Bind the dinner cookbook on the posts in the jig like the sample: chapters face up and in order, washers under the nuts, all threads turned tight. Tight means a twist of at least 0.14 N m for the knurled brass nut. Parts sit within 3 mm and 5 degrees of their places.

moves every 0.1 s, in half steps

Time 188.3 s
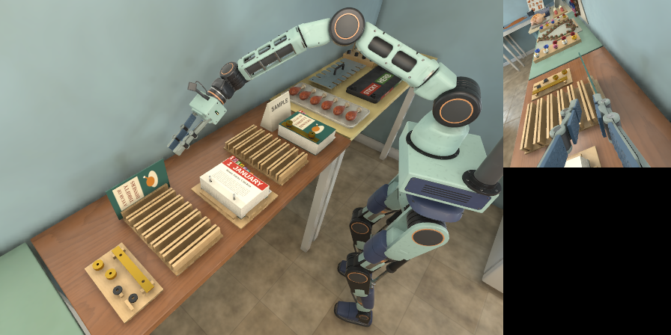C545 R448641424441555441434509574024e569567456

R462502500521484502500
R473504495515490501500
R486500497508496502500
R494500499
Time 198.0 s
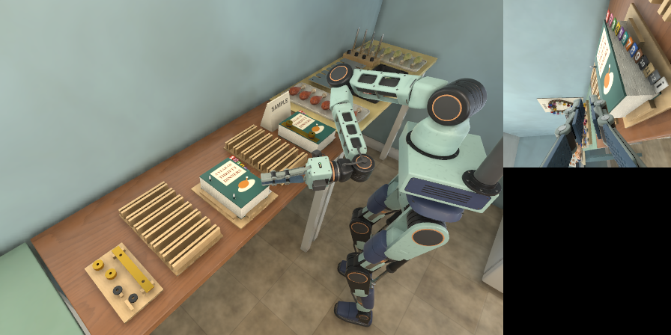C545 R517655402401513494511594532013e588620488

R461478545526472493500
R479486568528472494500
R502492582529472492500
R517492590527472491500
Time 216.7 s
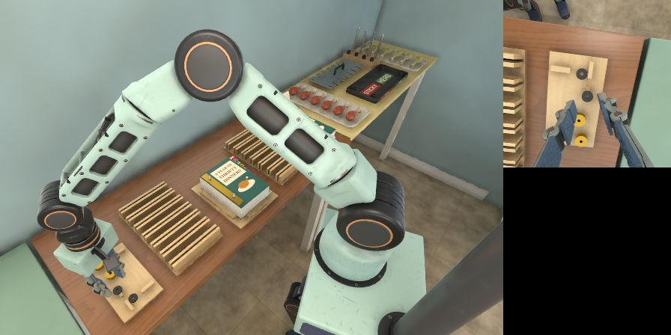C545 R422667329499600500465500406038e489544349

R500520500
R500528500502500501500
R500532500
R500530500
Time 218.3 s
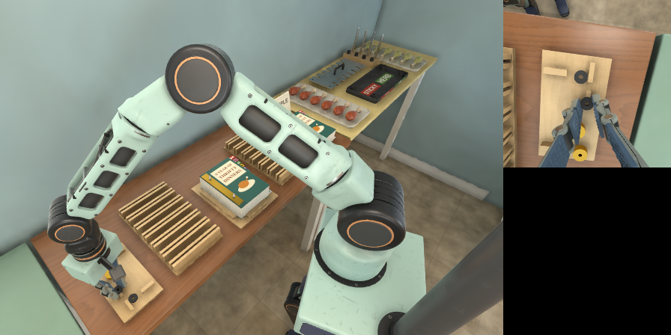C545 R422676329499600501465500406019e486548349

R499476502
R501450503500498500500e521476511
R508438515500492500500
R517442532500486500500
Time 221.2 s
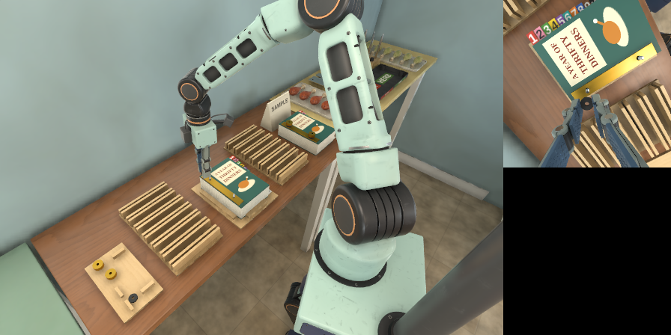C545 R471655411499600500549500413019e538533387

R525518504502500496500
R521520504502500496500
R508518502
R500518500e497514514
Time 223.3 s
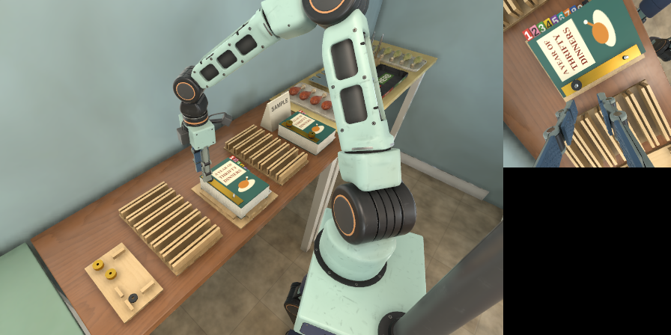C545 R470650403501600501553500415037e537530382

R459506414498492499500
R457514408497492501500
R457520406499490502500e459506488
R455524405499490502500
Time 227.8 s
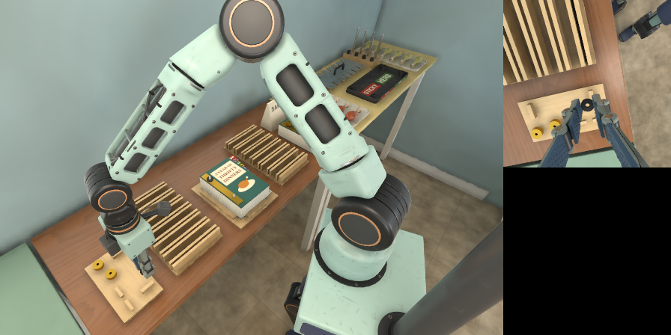C545 R443661337499600501576501435020e503536364

R568478578499494497500
R570482581501496498500e575470534
R572484582500496500500e576472528
R571488580500494500500e572476522
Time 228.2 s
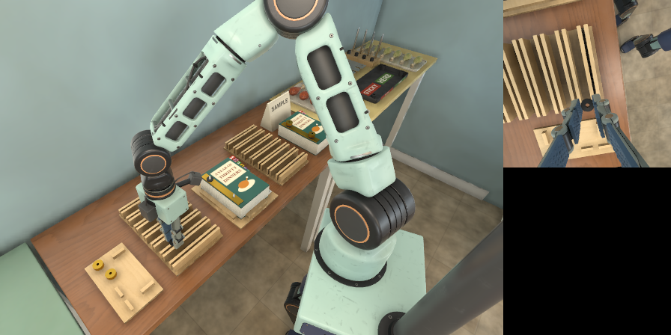C545 R459657355499600500578501437020e520529370

R570490581501494498500
R572492582501494498500
R572492582
R570492581501496498500
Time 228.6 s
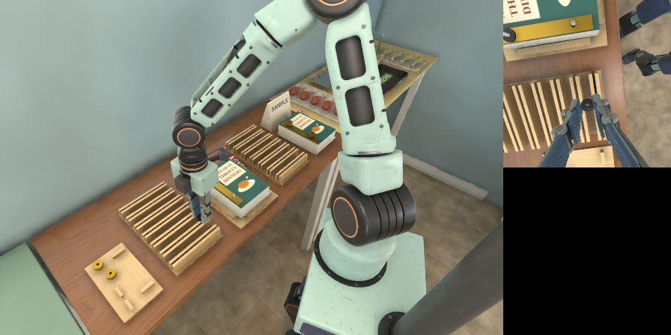C545 R474655372499600500580501441020e535524373

R570492581501494498500
R567494575501494498500
R562496568501494498500
R547498553e540502509
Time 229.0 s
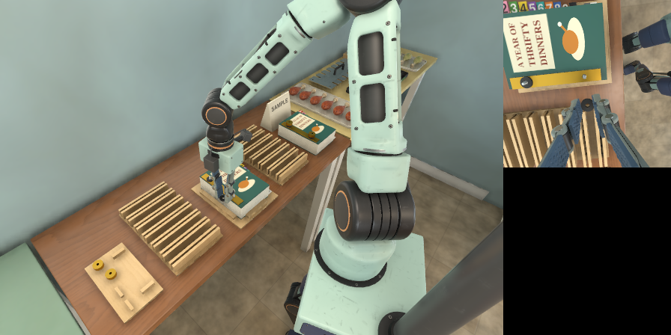C545 R488654388500600500583500444020e548523375

R533500540502498501500
R518502523
R509500509
R501500503501500498500
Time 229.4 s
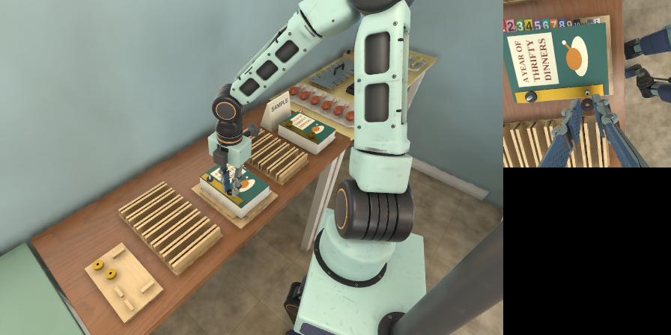C545 R492654392500600501583501445020e553523376

hold
hold
hold
R510510507
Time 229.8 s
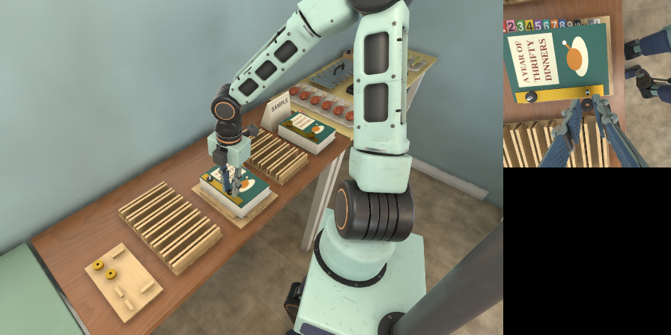C545 R492655392500600501583500445020e552523376

R519520515501500498500
R514522512
R504518505
R500518500
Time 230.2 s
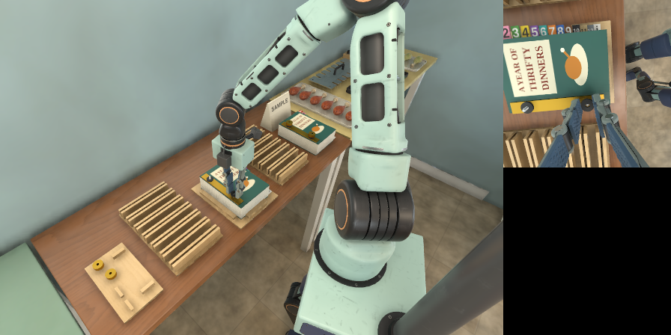C545 R494659394501600501583500445020e552525378

R500520500
R500516500
R500510500
hold
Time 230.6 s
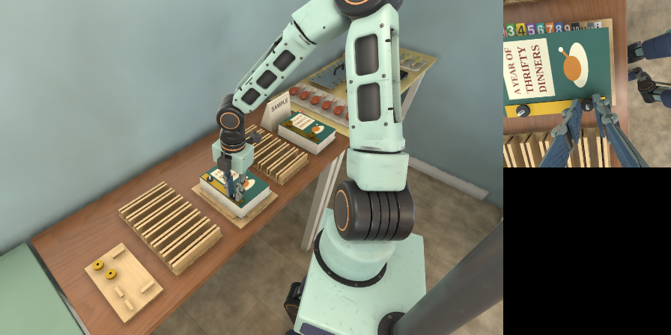C545 R494662394501600501583500445020e550526380

hold
R500500500
hold
R500500500500500500510
R500500500500500500509
hold
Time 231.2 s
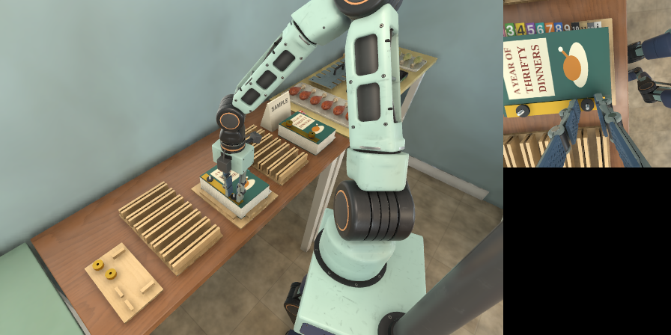C545 R494662394501600501583500445030e550526380

hold
R500496500
R500476500500498500500
R498454499500496500511
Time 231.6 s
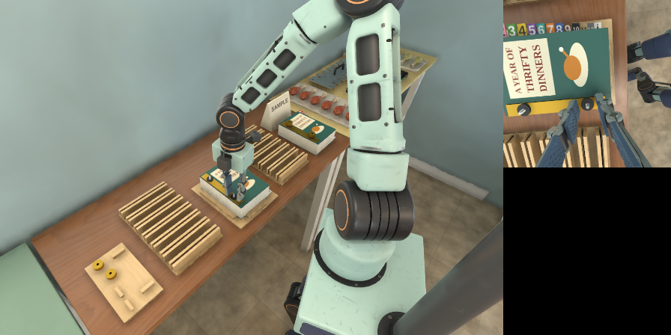C545 R494660394501600501584500445030e551525379

R486448493500488500500
R470452484500480500500
R450468474500476500500
R437486465498472499500
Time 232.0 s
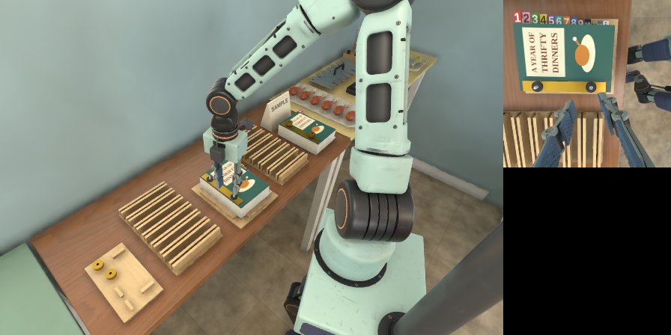C545 R488650391500600502590500456041e552522375

R426500460498470499500
R420508459500472500500e447528533
R416514454499472502500
R410518451499470502500
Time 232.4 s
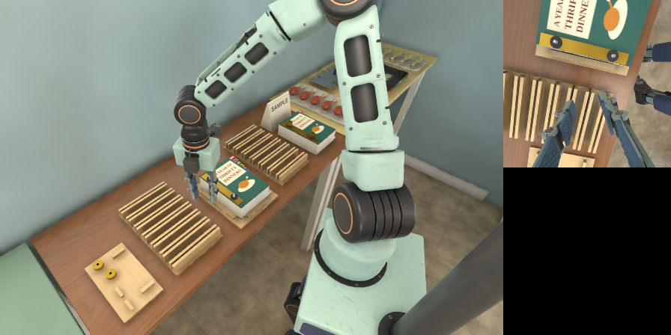C545 R471651382501600501597500477041e540528381

R409522450500470500500
R409524450500472500500
R407524450499472502500
R409524450499472502500
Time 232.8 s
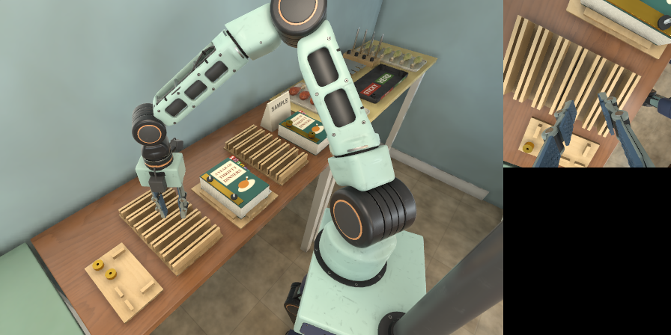C545 R451656371501600501600499499041e522538384

R407524450499470502500
R407526450499470502500
R410526451501472503500e425560488
R410524451501472503500
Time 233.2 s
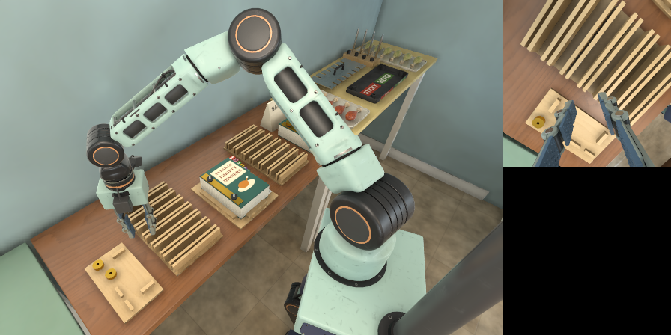C545 R431662360501600500598499521041e504550383

R414524453499472502500
R416524457499470502500
R424522461500470504500
R432518465500472504500
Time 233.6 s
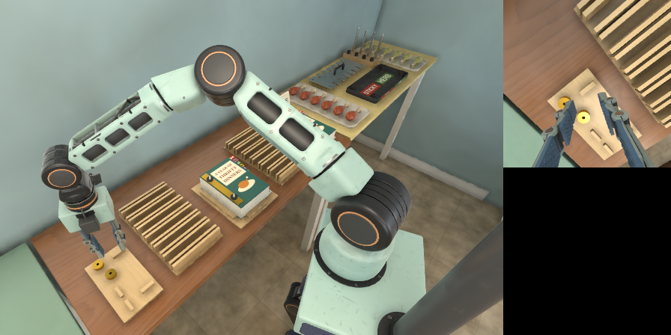C545 R413667350501600500591499542041e489563376

R448514473501478503500
R464510482499486502500
R480504490499492502500
R491500495
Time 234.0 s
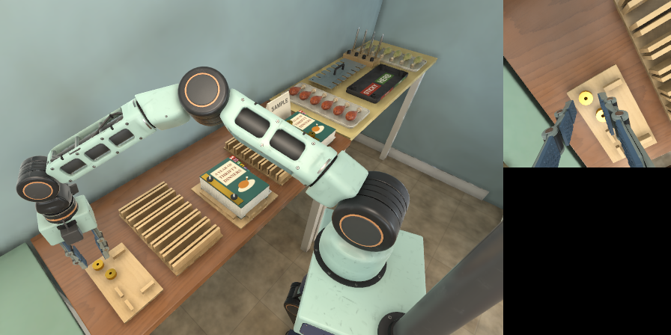C545 R405669346501600500585500553041e483570371

hold
R498500499
hold
hold
hold
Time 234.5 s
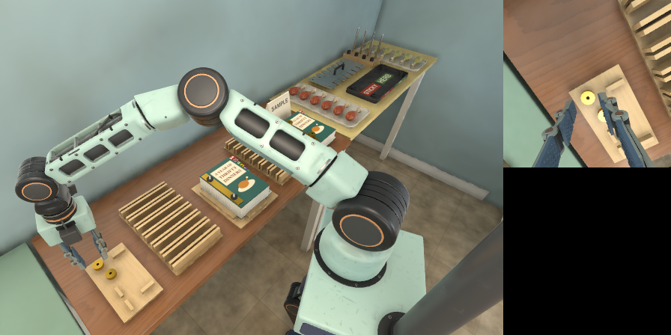C545 R404669346500600500585500553041e483570371

R502510501
R502520501
R503530499
R503532499502500501500
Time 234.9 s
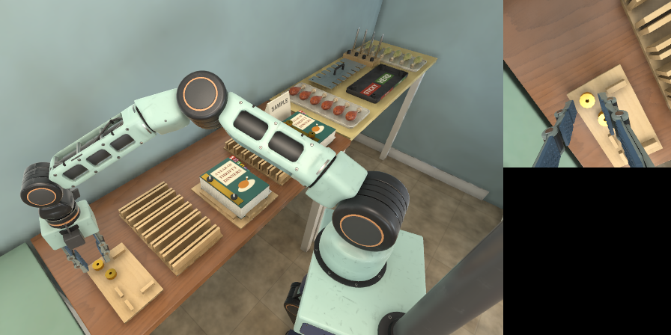C545 R405674346500600500585500553041e482572371

R503530499
R503522499
R500512500
R500504500
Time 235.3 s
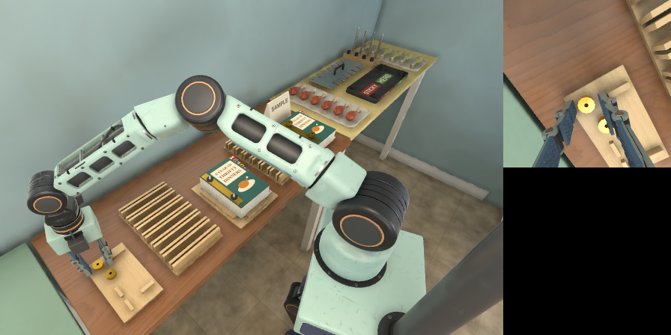C545 R405678346500600501585500553041e482574371

hold
R500500500500500500460
hold
hold
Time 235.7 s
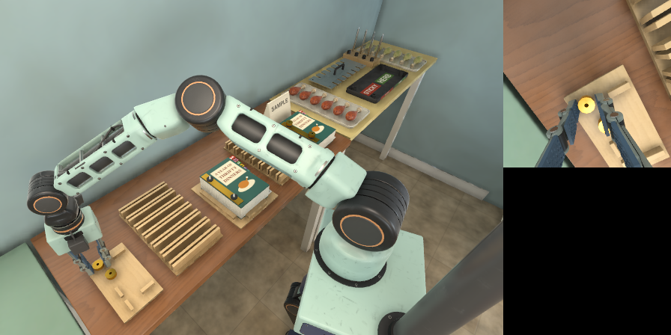C545 R405678346500600501585500553026e482574371

hold
hold
hold
hold
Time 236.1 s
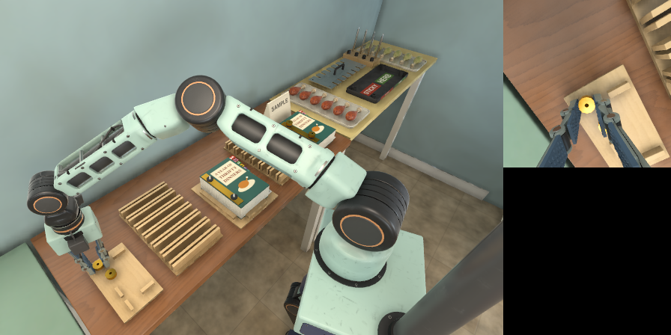C545 R405678346500600500585500553024e482574371

hold
R500474500
R503450504e511476506
R514438512e521466515
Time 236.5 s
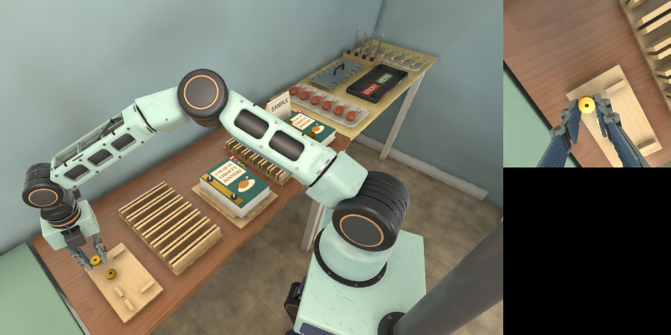C545 R405671346499600501585500553024e483571371

R526440524e533460524
R542448537
R556462549499498497500
R565472556
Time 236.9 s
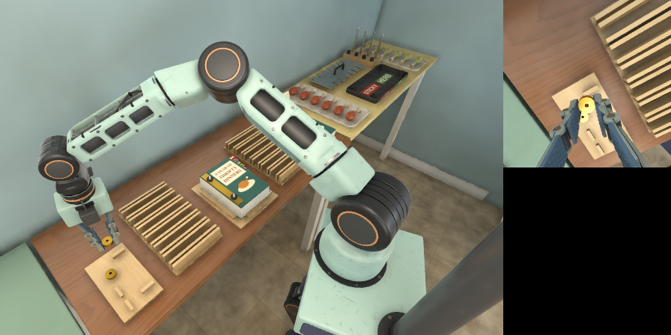C545 R415661355500600501584500554024e492561378

R572478562
R578482567
R577484569500498500500e576466544
R579488570e577472542
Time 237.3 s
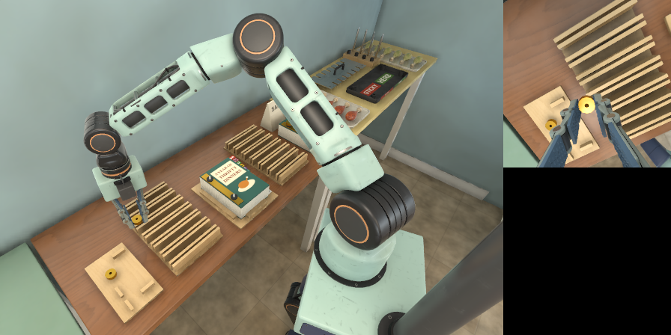C545 R432657369499600501584500554024e508552387

R580490571
R580490571
R580490571
R580492571
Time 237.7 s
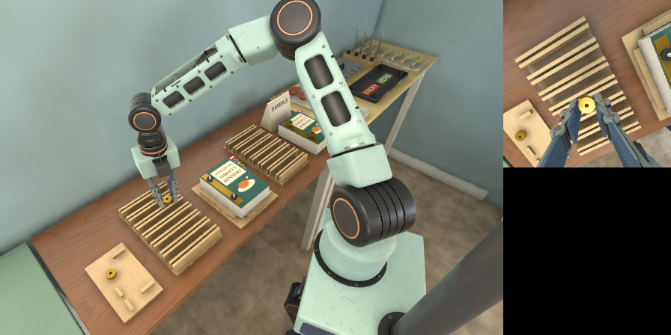C545 R450655385499600500584500554024e525546393

R580494568499498497500e576486519
R577494569e575490516
R572494564e571492512
R566496559
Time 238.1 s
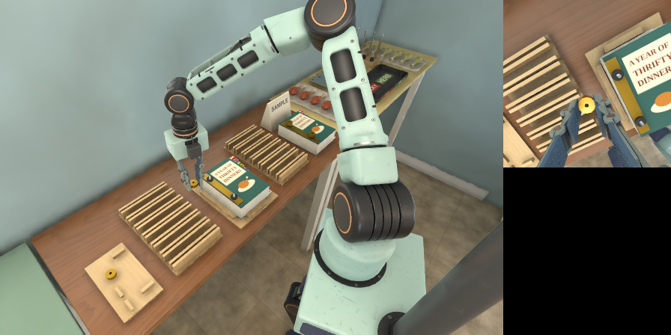C545 R466654399500600500583500555024e542543397

R559498555
R545500544
R531502532
R516502517
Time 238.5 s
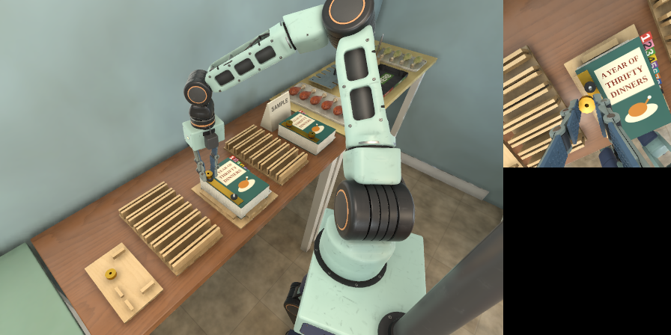C545 R475654408500600500583500555024e551542398

R507502508502498501500
hold
hold
hold
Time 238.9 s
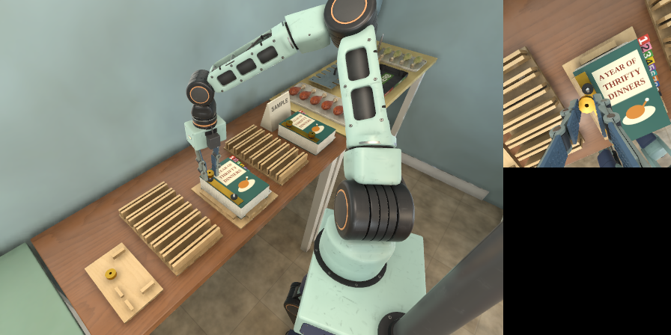C545 R475654408500600501583500556024e552542398

R497508514
R495516527501500498500
R496518521
R496514507
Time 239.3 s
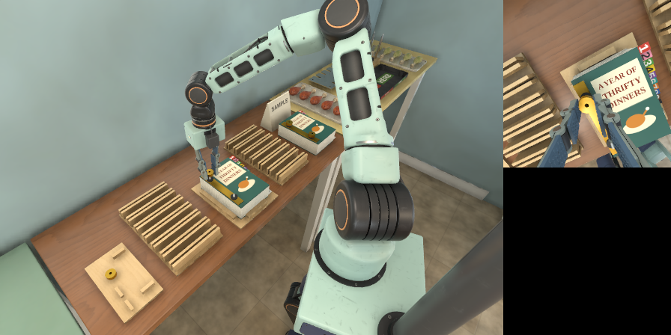C545 R475657412501600501583499556024e550545400

R500512500
R500512500
R500510500
R500508500
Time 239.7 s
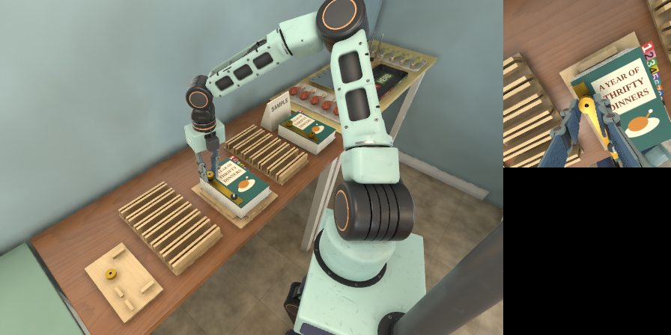C545 R475660412501600501583499556024e549546400

R500506500
R500502500
hold
hold
R500502500500548500500
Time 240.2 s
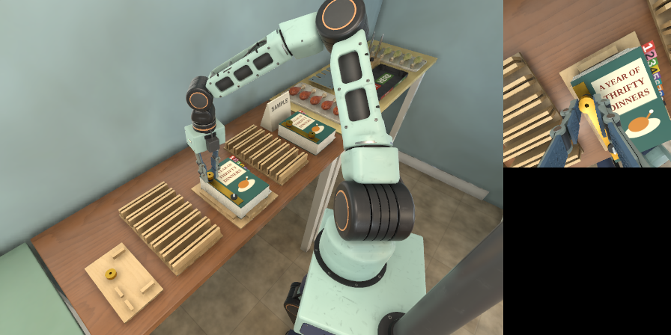C545 R475660412500600501585499553024e549546400

R500502500500594500500e484480483
R499502502500612500500
R499502502500612500500
R499502502500612500500
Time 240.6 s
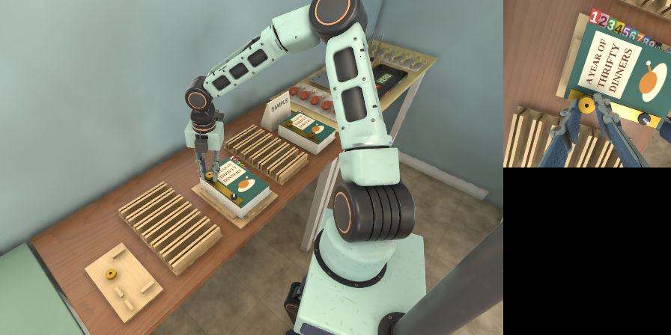C545 R474660412500600501596500473024e544541396

R501502503500612500500
R501502503500612500500e475478474
R502502501500614500500
R502502501500612500500
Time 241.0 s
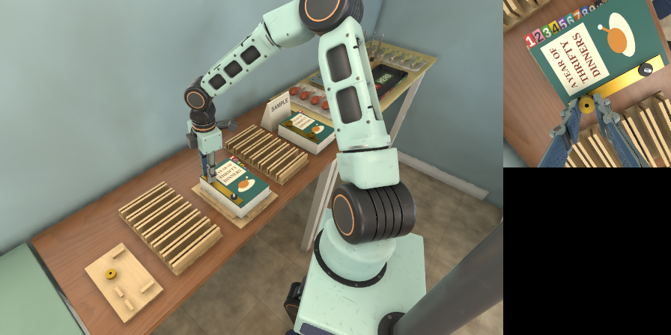C545 R474660412500600501545501411024e539536389

R502502501500604500500
R504502502500566500500
R502502501500524500500
hold
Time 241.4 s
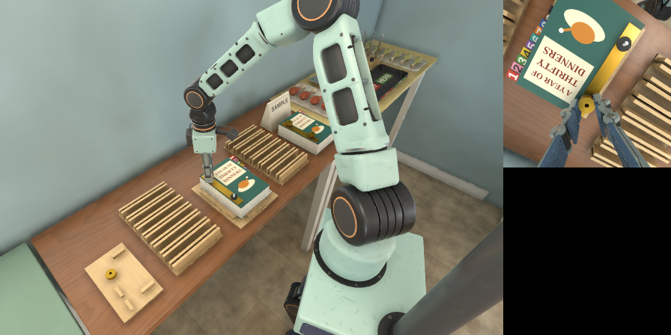C545 R474660412500600501506501400024e535533385

hold
R502502501500544500500e492496494
R502502501500592500500
R499502502500610500500
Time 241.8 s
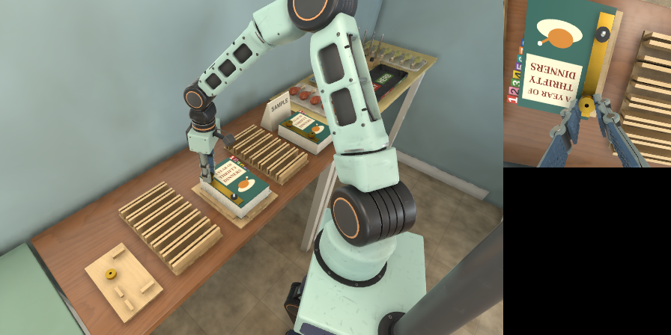C545 R474660412500600501464501407024e533532383

R499502502500612500500
R500502500500612500500
R500502500500612500500e476494476
R500502500500612500500
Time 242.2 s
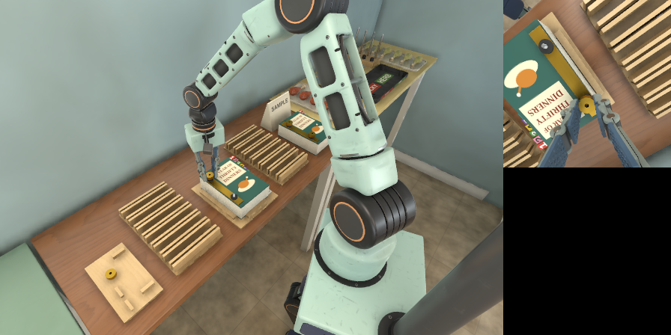C545 R474660413500600501406500465024e527530377

R500502500500614500500
R500502500500612500500
R498502499502604501500
R498502499502564501500
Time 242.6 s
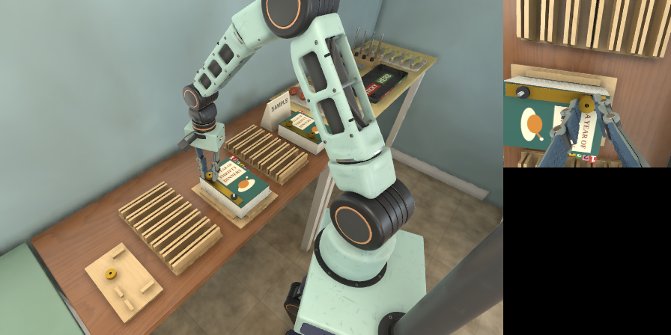C545 R474660412500600501408500540024e522529372

R497502501500524500500
hold
hold
R498502499500544500500e496500495
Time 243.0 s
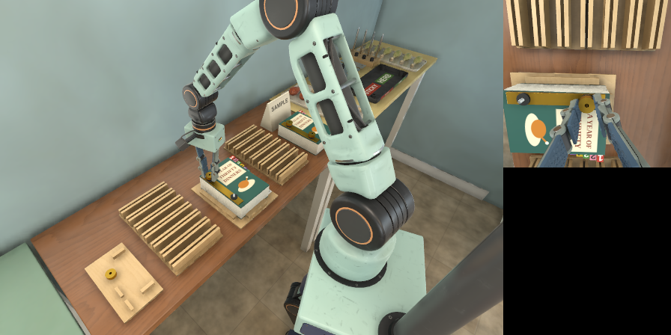C545 R474660412501600501412500548024e521529371

R500502500502592501500
R500502500502610501500
R500502500502610501500
R500502500502612501500
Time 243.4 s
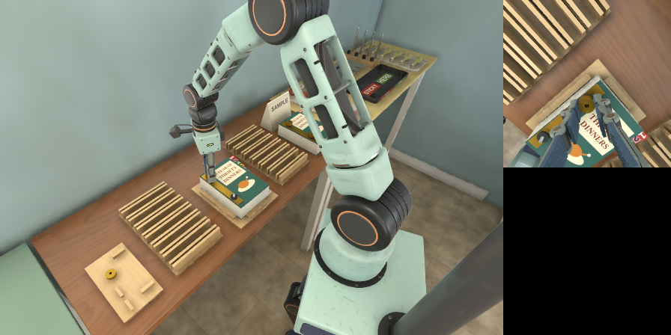C545 R474660412501600501475500597024e517528366

R500502500502612501500e477502479
R500502500502612501500
R499502502502612501500
R502504501503612499500e460508464
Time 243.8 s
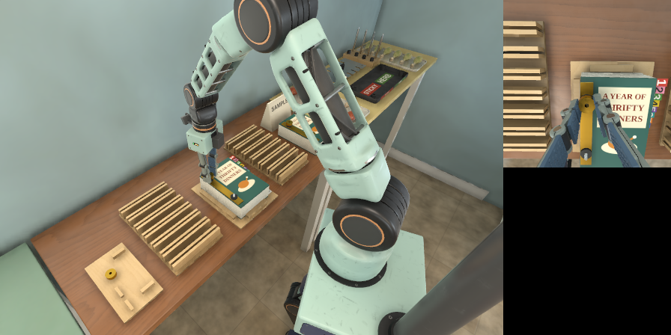C545 R474660412500600500555500583024e511529361

R501502503503604499500e447516450
R501502503503566499500
hold
hold
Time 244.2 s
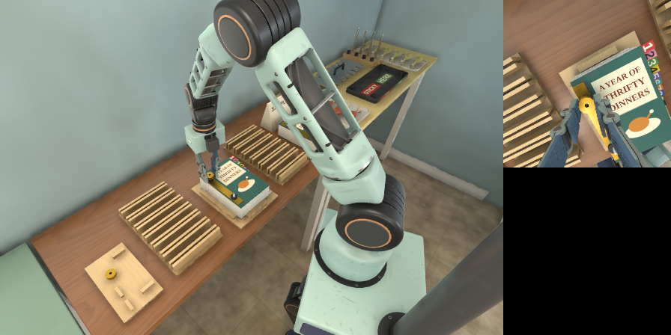C545 R474660411500600500583500555024e505531355

hold
R502502505501500498516
hold
hold
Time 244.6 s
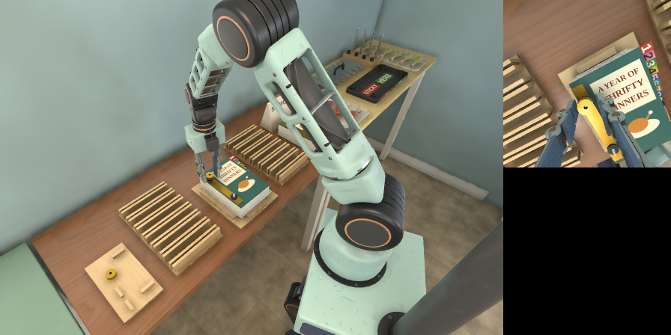C545 R474660412501600500584499555039e504531355

hold
R499500497
hold
R501500498500474500500e495500493
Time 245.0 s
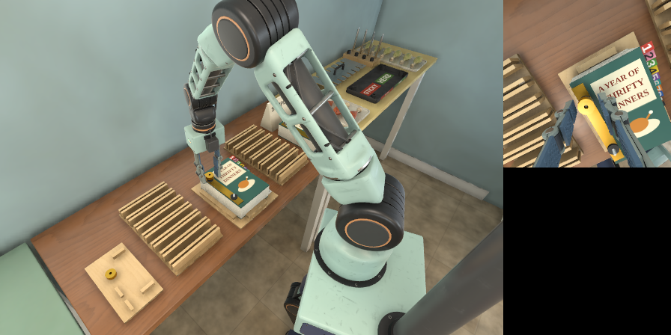C545 R474660412501600501582499557040e504531355

R501500498500430500500
R499500497500398500500
R500500500498390499500
R502500501498388499500
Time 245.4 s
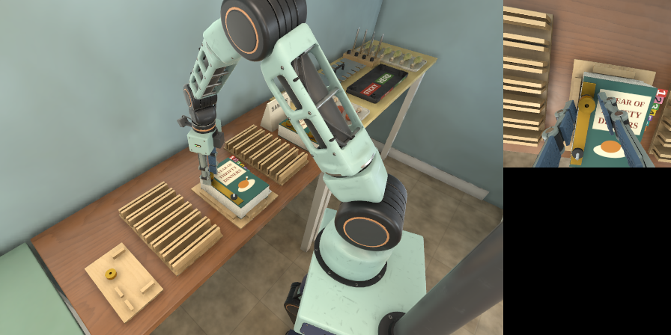C545 R474660412501600501523499597040e507530357

R501500503498388499500
R501500503500388500500
R499500502500388500500
R500500500498388499500
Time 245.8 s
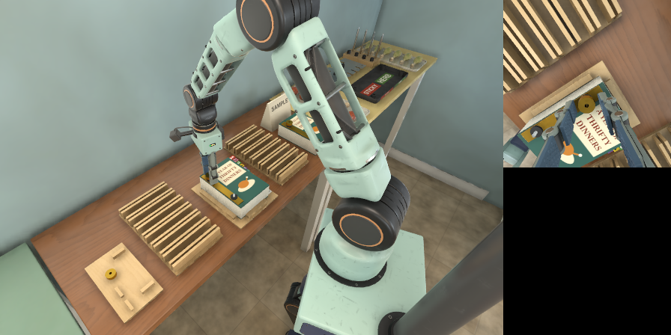C545 R474660412501600502443499582040e512529362

R499500502498388499500
R499500502498388499500
R497500501500388500500
R498500499500390500500
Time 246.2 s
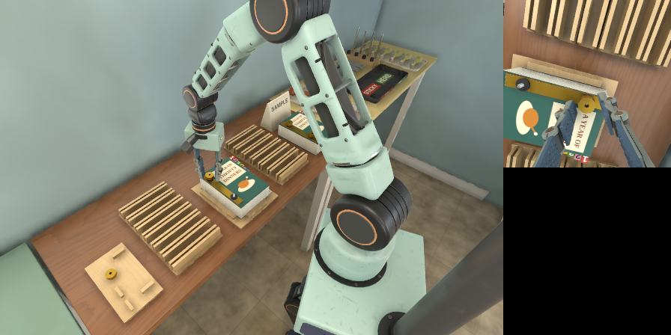C545 R474660413500600502401500512040e517528367

R498500499498388499500
R498500499498388499500
R498502499498388499500
R498500499500388500500
